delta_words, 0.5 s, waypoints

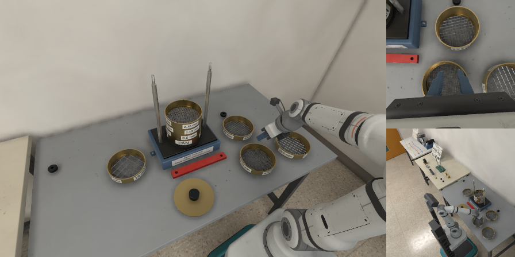R 309 599 568, -24 90 37, 85 1 53, 30. Base. Camera 1489, 2 70 71, 100 -3 0

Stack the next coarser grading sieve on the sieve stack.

R right 65 down 53 near 8 tipnear 2 ccw 5 tipright 2 B500500500
